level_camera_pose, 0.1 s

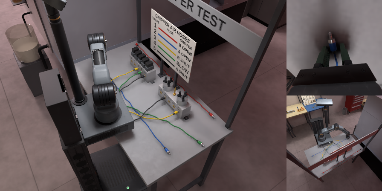R -333 1211 1399, -9 98 15, 85 0 53, 32. Base. Camera 1227, 0 75 67, 100 0 0
R417803600491598515585500553032 B500500500

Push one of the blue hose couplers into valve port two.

R417803600490598515585500553002
